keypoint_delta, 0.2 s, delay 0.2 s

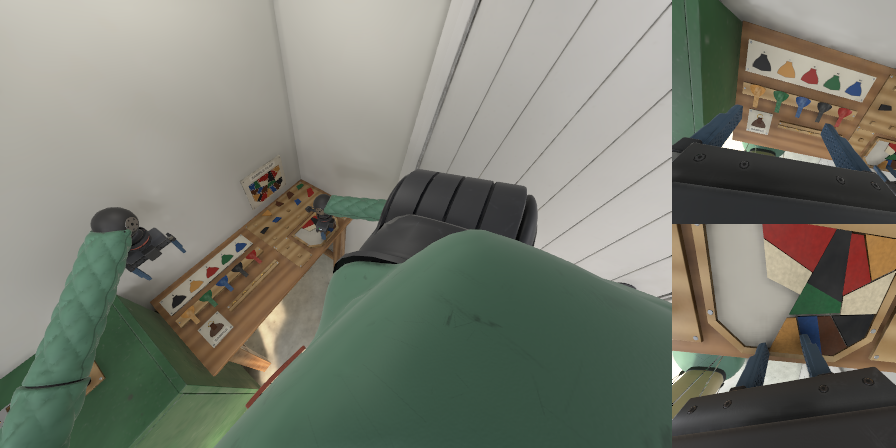R -49 906 631, 0 100 0, 28 0 96, 44. L -562 668 346, 0 100 0, 57 0 82, 110. Base. Camera 930, 0 80 60, 100 0 0

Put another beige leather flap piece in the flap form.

R500505501502499504500499495 L500500500 B500500500
